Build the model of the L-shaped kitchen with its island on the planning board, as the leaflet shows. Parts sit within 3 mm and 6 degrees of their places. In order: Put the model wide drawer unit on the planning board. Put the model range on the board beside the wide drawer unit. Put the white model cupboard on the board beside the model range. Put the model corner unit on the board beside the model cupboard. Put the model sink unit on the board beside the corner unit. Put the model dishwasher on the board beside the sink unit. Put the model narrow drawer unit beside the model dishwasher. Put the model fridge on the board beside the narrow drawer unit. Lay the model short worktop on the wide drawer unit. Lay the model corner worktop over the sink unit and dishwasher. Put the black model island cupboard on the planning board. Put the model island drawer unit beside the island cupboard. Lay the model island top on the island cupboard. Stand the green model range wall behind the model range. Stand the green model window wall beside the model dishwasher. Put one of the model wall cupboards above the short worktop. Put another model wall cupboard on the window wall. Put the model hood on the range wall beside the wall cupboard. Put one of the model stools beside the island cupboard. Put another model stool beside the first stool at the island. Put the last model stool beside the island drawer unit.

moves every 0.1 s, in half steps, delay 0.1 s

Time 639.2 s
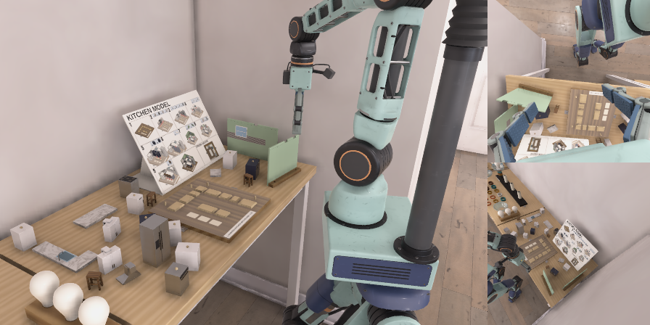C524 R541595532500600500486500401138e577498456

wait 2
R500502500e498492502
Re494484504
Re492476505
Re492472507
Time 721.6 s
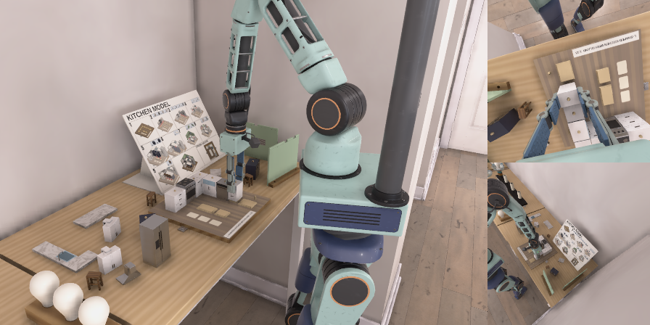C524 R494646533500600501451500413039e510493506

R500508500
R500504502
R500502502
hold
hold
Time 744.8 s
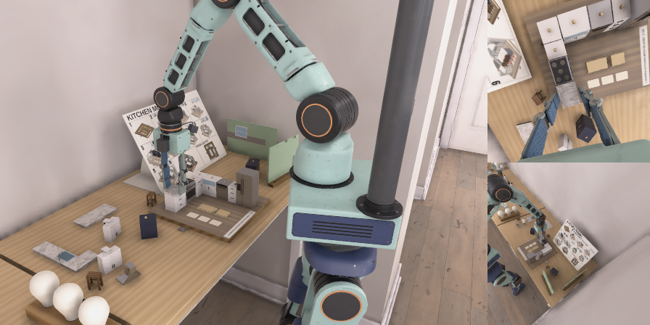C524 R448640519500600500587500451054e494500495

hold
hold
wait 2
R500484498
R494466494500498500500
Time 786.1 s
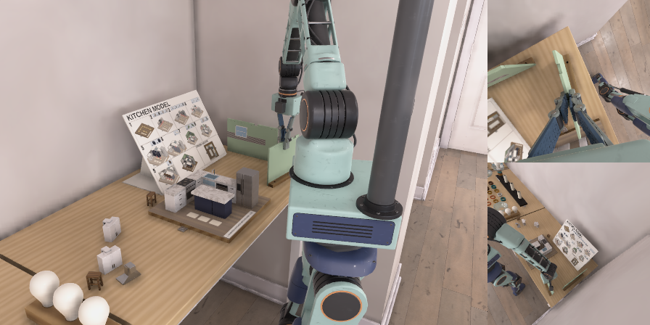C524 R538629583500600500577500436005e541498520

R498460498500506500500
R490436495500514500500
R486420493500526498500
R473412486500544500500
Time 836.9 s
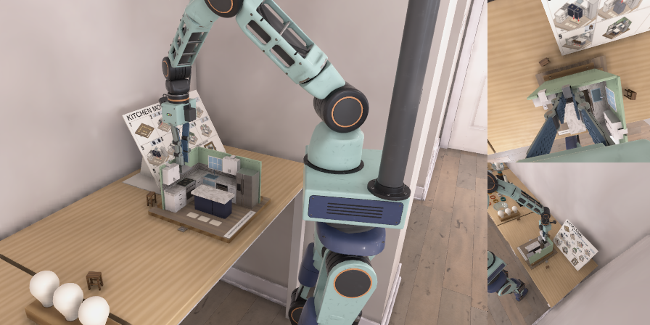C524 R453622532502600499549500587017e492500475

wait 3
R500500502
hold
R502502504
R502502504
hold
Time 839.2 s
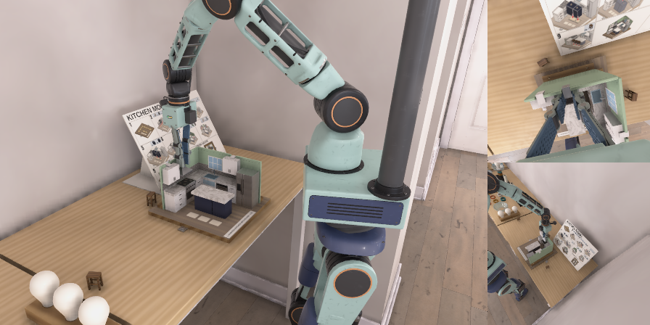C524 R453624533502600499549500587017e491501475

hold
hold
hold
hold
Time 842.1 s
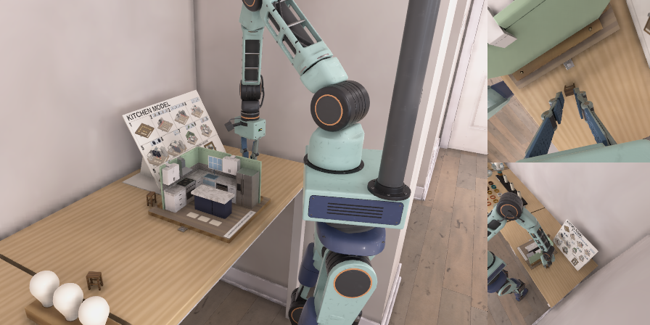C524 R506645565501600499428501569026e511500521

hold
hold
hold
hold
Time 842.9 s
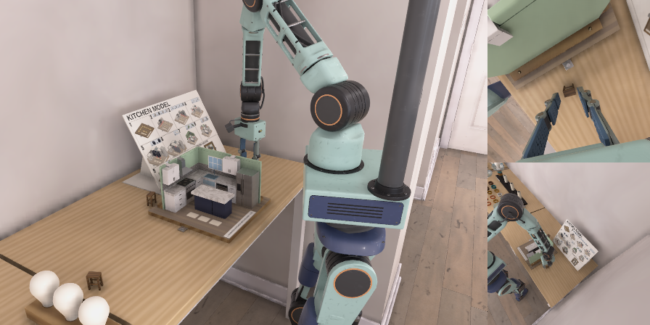C524 R505647566500600500427500568043e511501523

R500516500
R500510500
hold
hold
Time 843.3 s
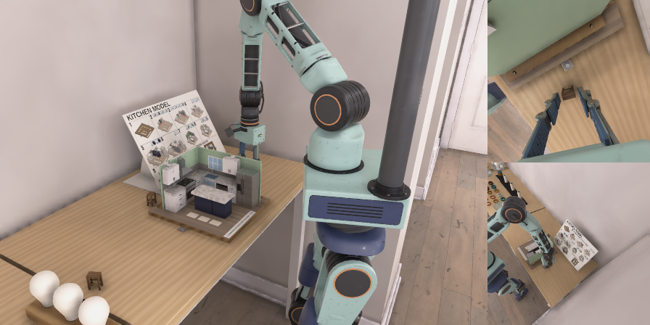C524 R505651566500600500427500568043e510504525

hold
R500500500500500500482
hold
hold
hold
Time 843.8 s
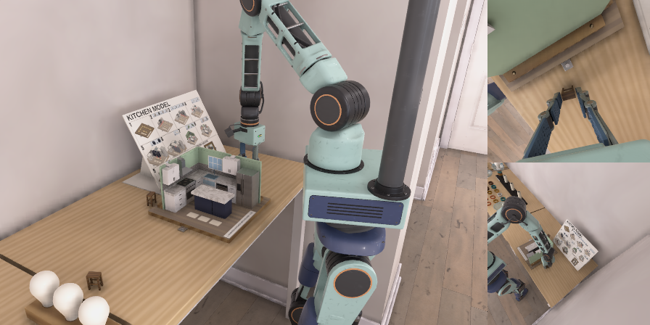C524 R505651566500600500427500568030e510504525

hold
hold
R500500500500500500494
hold
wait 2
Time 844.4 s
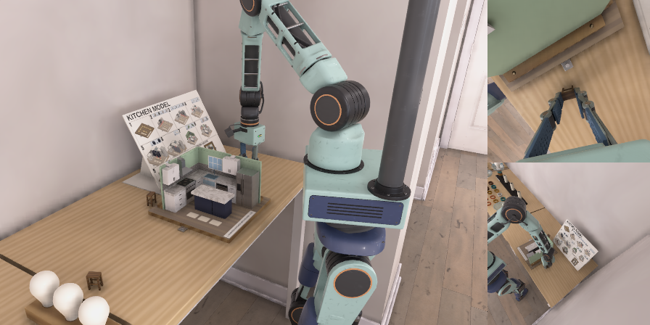C524 R505651566500600500427500568029e510504525

hold
R500480500
R500456498
R496426496500498500500
R494402494500496500500
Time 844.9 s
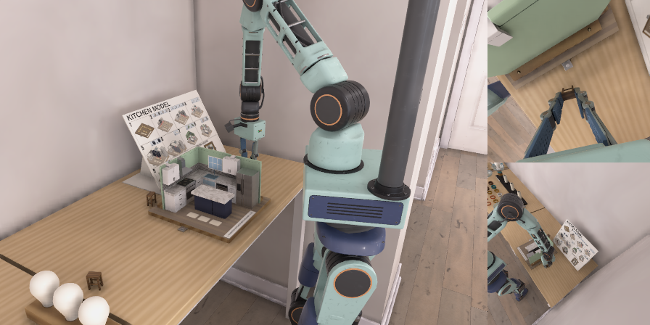C524 R505644566499600500427500568029e511501522

R487384485500494500500
R482378475500492498500
R470380460498492498500
R461392448498492498500
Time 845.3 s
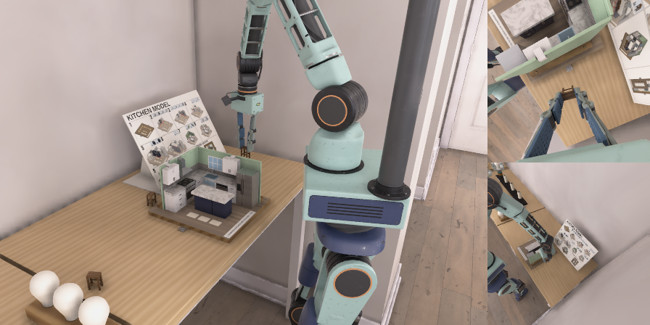C524 R502619562499600501423499564029e518487506

R448408433500490500500
R439430418498490500500
R430456406498490498500
R422478399498490498500
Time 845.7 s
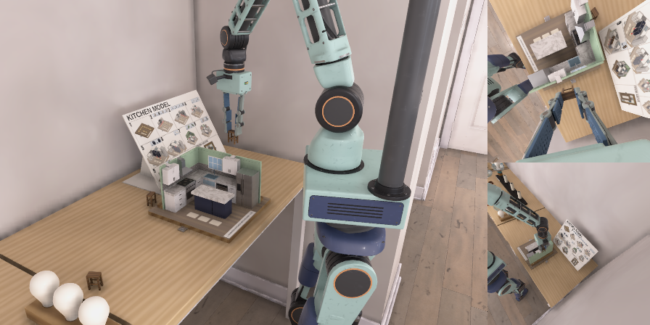C524 R490601546499600501419499559029e528478489

R422496397498490500500
R422508397498490502500
R424524397500492502500
R430542404500492502500
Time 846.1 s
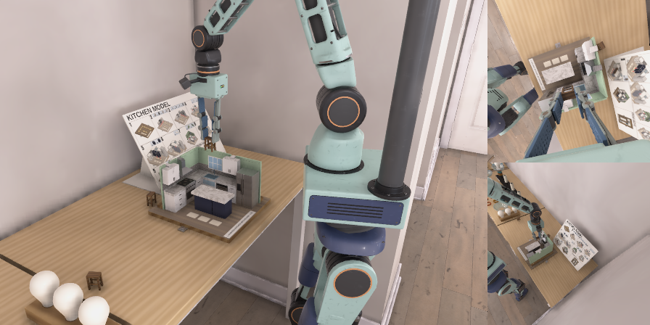C524 R473601524500600500415500553029e528477482

R443568422498494502500
R457594443498496502500
R478612471
R493620492
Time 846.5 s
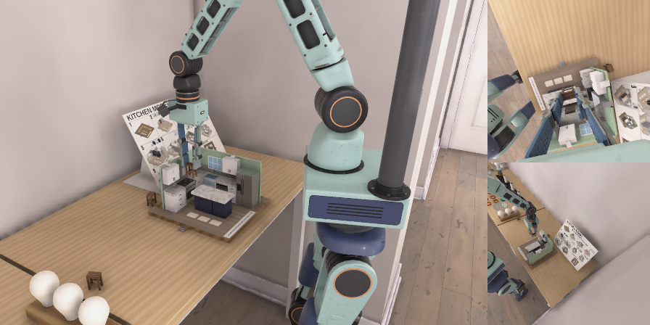C524 R462618509500600500413500549029e515482477

R500608502
R502590504
R502566502
R502544502
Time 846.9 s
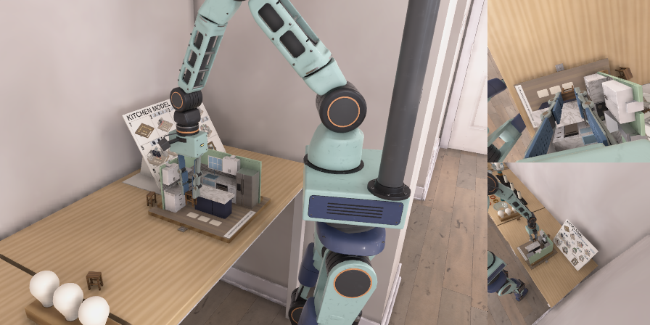C524 R462640508500600500413500549029e499493481

R502520502
hold
hold
R500500500
R502504500
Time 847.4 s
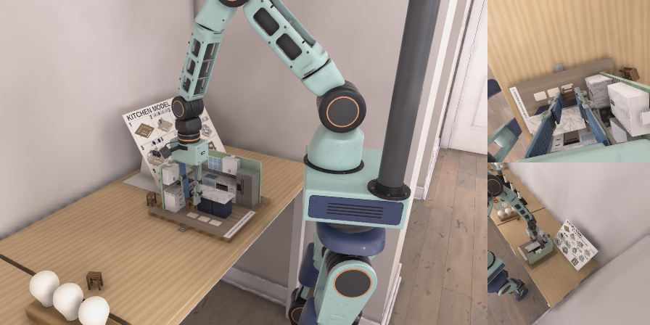C524 R462644508499600500413499549029e496497483

R502508500498500500500
R502510500
R502512500
R502512500
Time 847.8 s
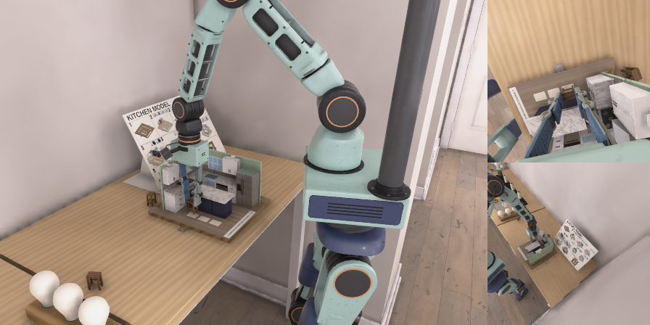C524 R462645508499600499413500549029e495497485

R500512500
R500508500
R500506500
R500500500
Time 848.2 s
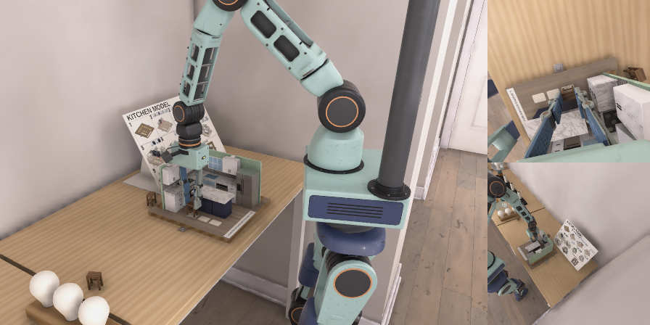C524 R462647508499600499413500549029e494499485

hold
hold
hold
hold
hold
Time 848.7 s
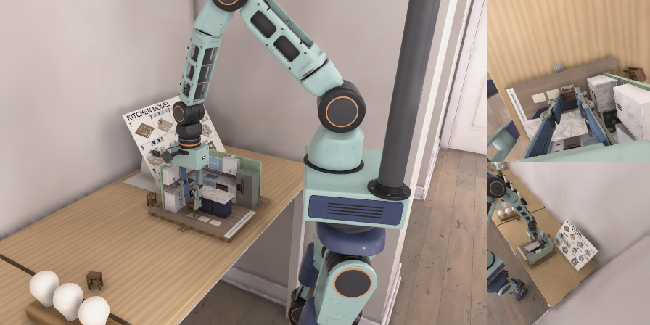C524 R462647508499600499413500549029e494499486

R500500500500500500510
R500500500500498500509
hold
hold
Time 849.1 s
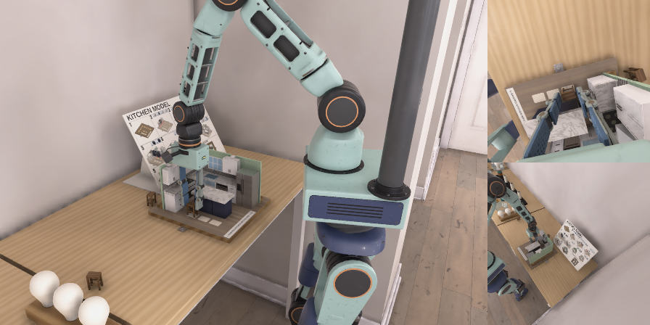C524 R462647508499600499413500549038e494499486

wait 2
R500494500
R500488500
R502484500
R500480500
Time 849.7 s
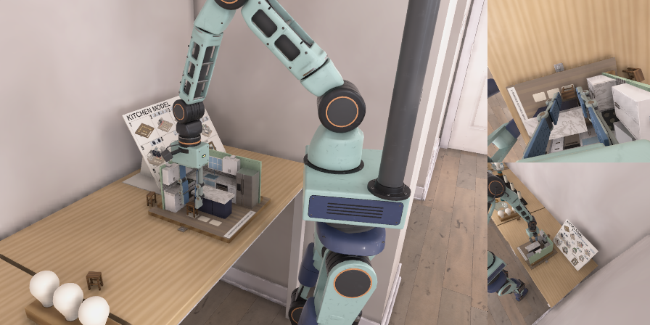C524 R462646508499600499413500549038e495498485

R500472500
R500464502
R500446502
R496428502500498500500
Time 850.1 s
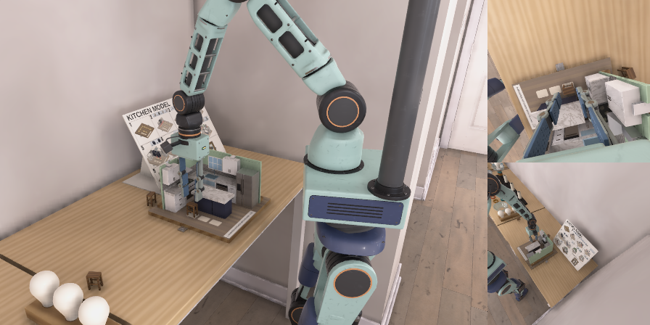C524 R462639508499600499413500549038e499494483

R490406505500494500500
R479388513500490500500
R460392526500488498500
R440404536500486498500
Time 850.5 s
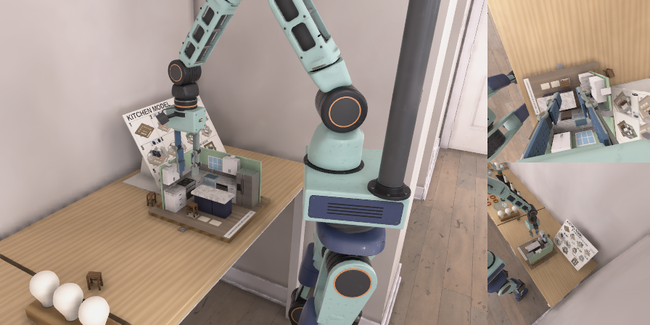C524 R460620510499600499411499545038e511485479

R415436549500486498500
R402470558500486498500
R396506558500486500500
R400534556502488502500
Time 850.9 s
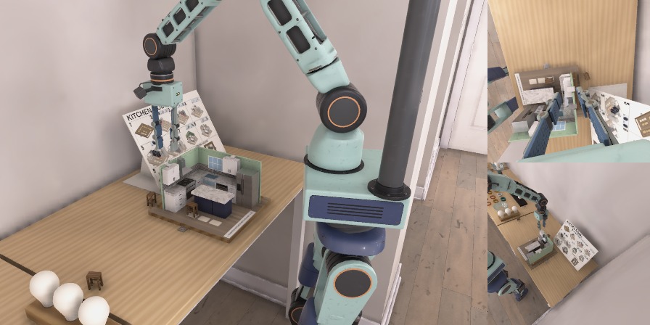C524 R441605521500600499406501534038e506488482

R425566543502490502500
R450592527500492502500
R475610513500496502500
R492616505
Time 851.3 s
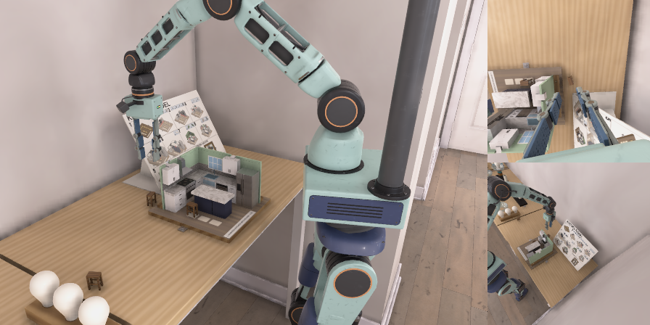C524 R426621530501600499404501528038e490503489

R498608500
R500590498
R500562500
R502540500
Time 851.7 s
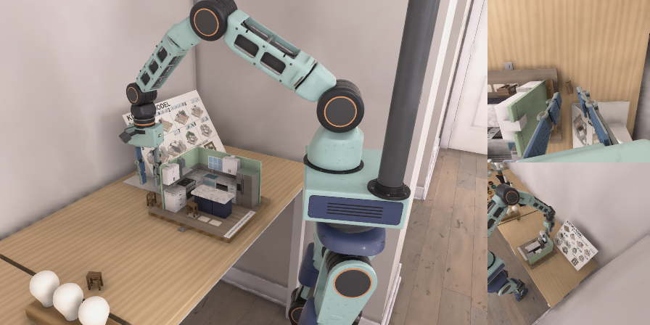C524 R426642530500600499404500528038e482515492

R500520500
hold
hold
hold
R500508500500498500493
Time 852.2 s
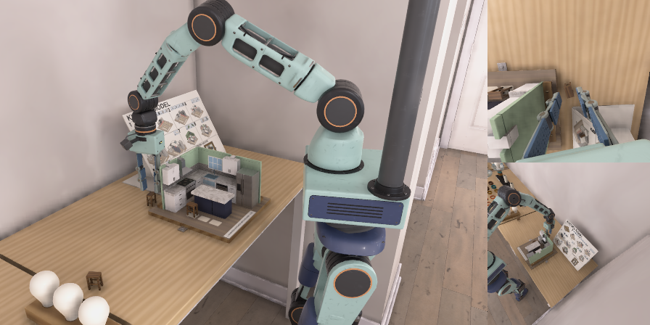C524 R426646530500600500404500528038e481518493

R498516500
R498522500
R498520500
R500516500
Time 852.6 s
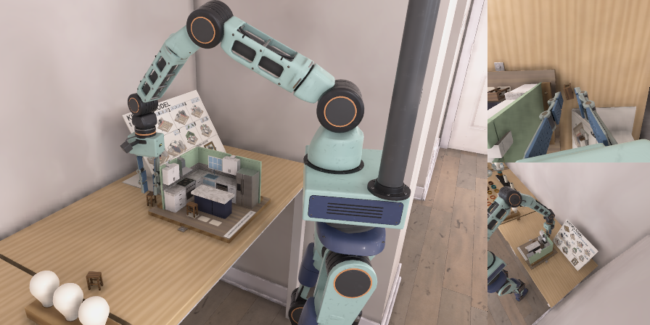C524 R425648530500600500404500527031e480520494

R500510500
hold
R500502500
hold
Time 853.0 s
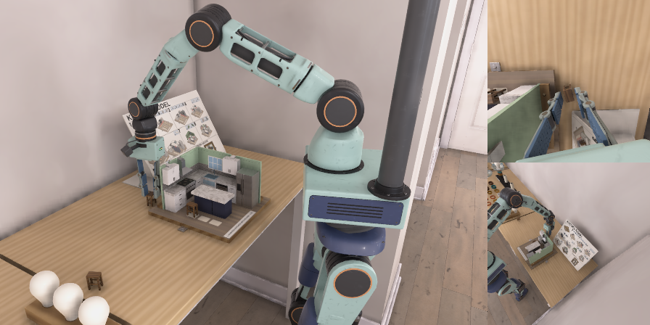C524 R425651530500600500404500527031e479521494

hold
R500500500500500500482
hold
hold
hold
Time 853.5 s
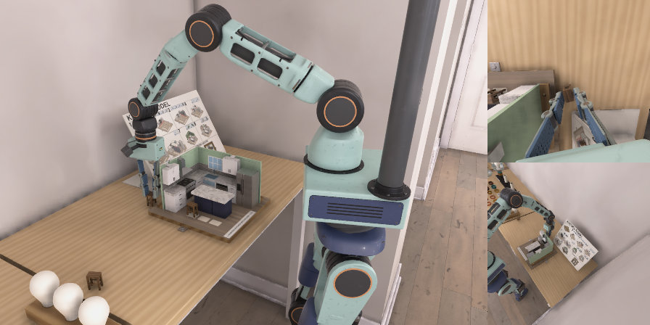C524 R425651530500600500404500527020e479522494

hold
hold
R500500500500500500492
hold
hold
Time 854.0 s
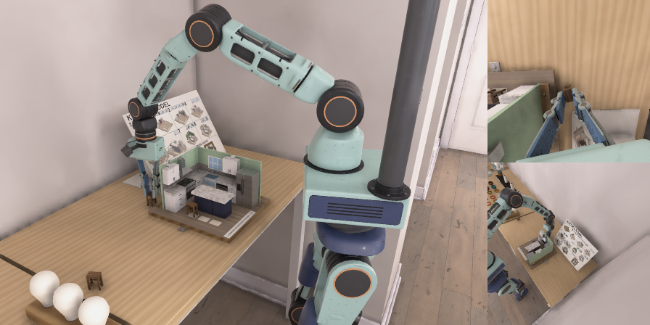C524 R425651530500600500404500527019e479522494

R500480500500498500500
R500458498500496498500
R502428498500492498500
R502406498500486498500
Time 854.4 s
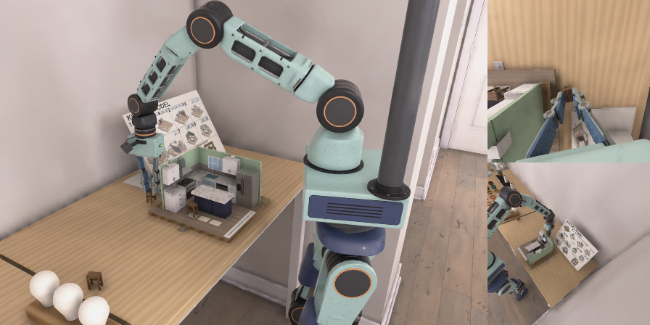C524 R425647530500600500403500526019e480519493

R504386498500476496500
R506376496500464494500
R510374493498458494500
R515378489498456492500
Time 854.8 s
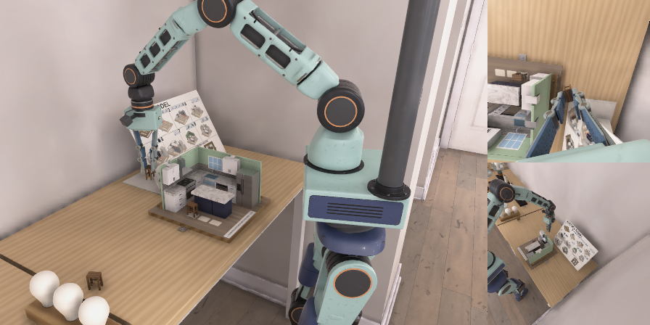C524 R426627529501600500401501512019e489506490

R523386485500456492500
R533398478502456492500
R550434467502462494500
R561478458500466494500
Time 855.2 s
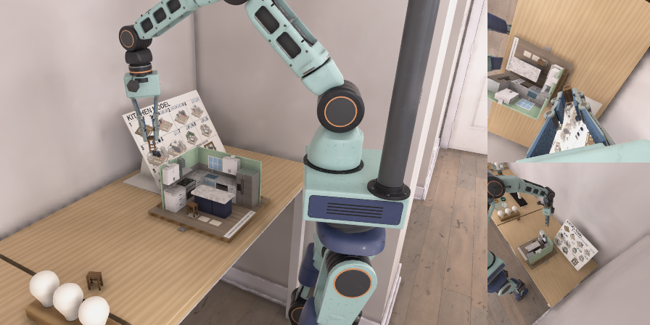C524 R432598526506600502403506475019e500494487

R575518449500462494500
R588544441502456494500
R592556438504454494500
R590562437504454494500
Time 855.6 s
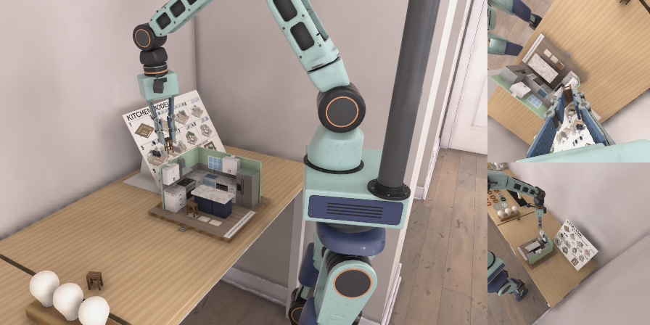C524 R447600515508600506415510448019e511485482

R581578447502454494500
R569592456502456494500
R548604467504462494500
R529608478504470496500
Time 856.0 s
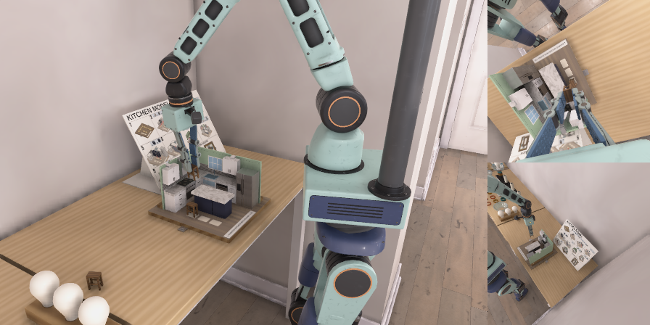C524 R465617503509599512438515423019e515482478

R517600487500482498500
R510584495500490500500
R504560500
R500538500
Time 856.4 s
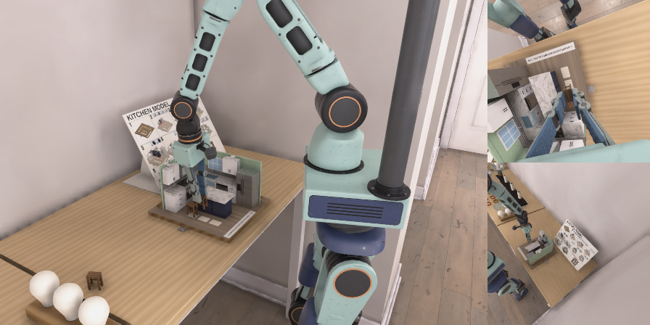C524 R470638500509598515452518414019e501491476

R500520500
hold
hold
hold
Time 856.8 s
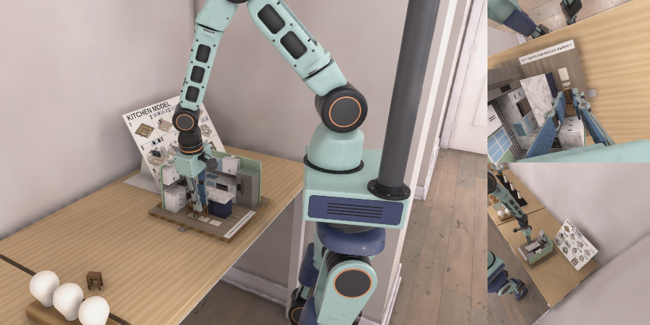C524 R470644500508598515452517414019e498495476

hold
R500500502
R502504506498500500500
R502506508
R502508506
R502508502
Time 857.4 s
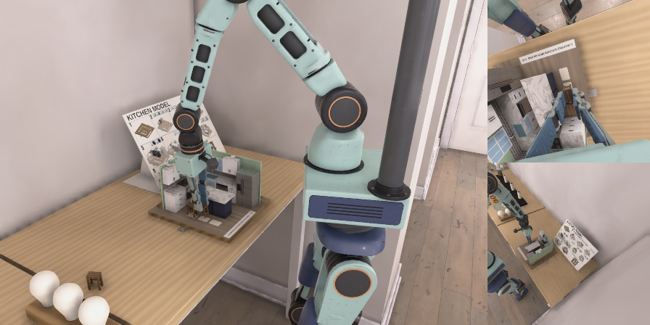C524 R470644501508599514452517414019e497495478

R502510500
R500512500
R500510500
R500508500
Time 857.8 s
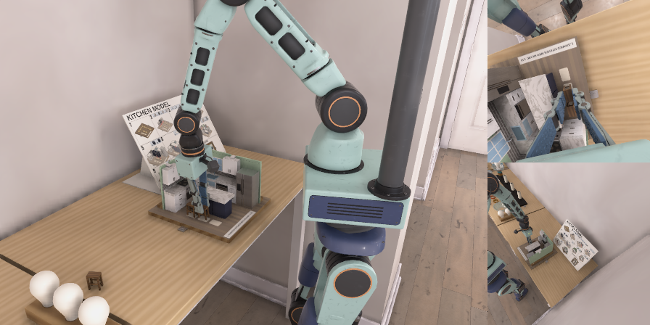C524 R470646501509599514452517414019e496497478

hold
hold
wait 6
R500500500500500500510
R500500500500500500508
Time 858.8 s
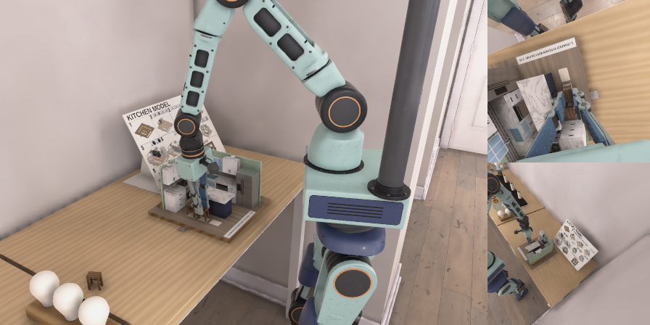C524 R470647501508599514452517414019e495497478

hold
hold
hold
hold
R498494500
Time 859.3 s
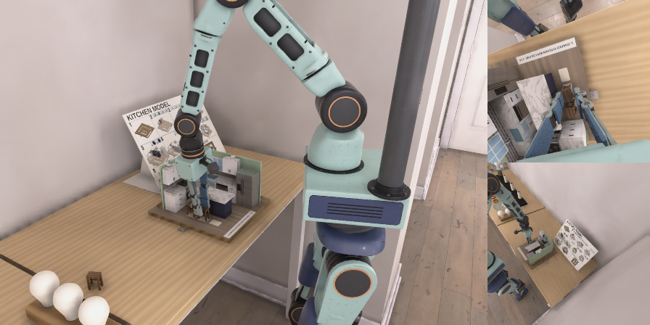C524 R470647501508599514452517414027e495497478

R498488498
R498484498
R498480498
R498472496
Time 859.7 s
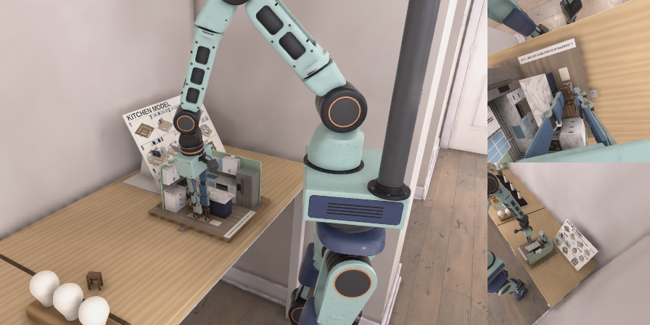C524 R470645501508599514452517414027e496496478

R496468494
R489470485
R480474473498498500500
R459480447498494502500
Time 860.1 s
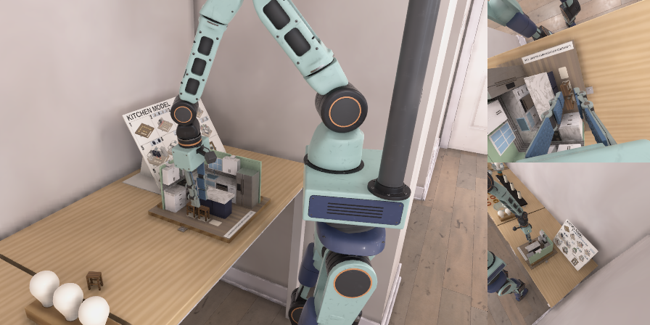C524 R468638498508599514452516414027e501492477

R438486426498490502500
R429490411496486502500
R424494407492482504500
R424498407492480504500
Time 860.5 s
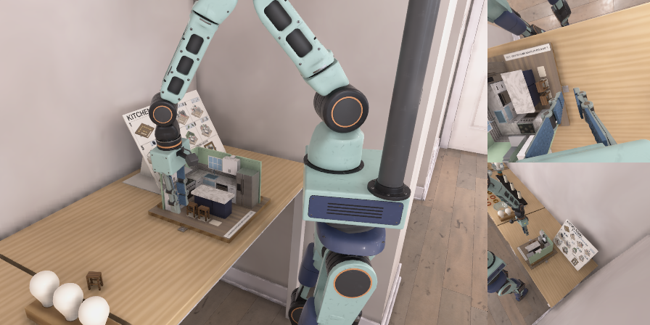C524 R455635482506599512460514409027e500492471

R424498405492478504500
R426500405492478504500
R424500405492478504500
R422504405492478504500
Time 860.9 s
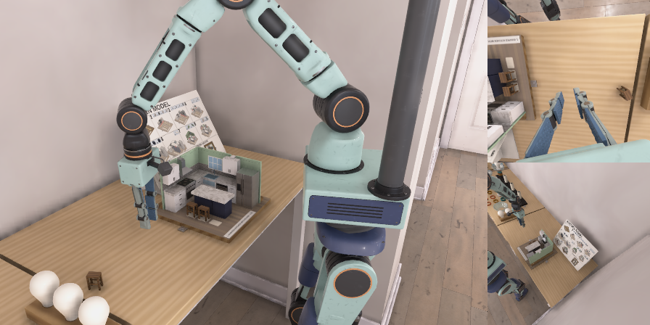C524 R440635464503600508473508404027e495498466

R422508407490478503500
R427512411492480502500
R431518414492484502500
R442528428494490502500
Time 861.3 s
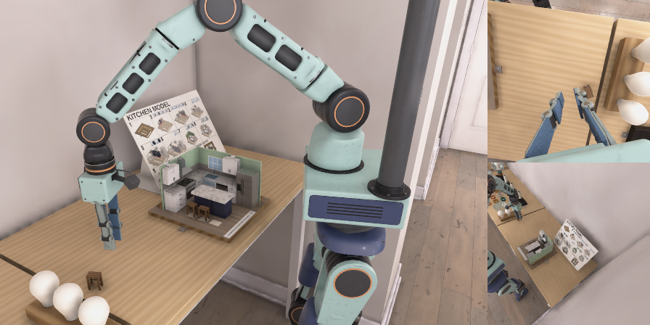C524 R422637442501600502490502401027e486509461

R457534449496494504500
R476534472
R493530492500498502500
R498518500
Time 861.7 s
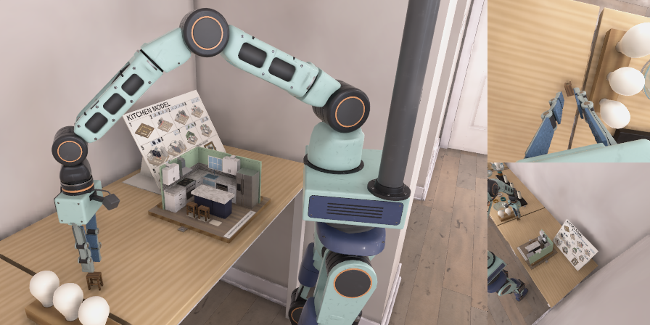C524 R414644432500600500494500400027e480520456

hold
hold
hold
R502510500500500500505
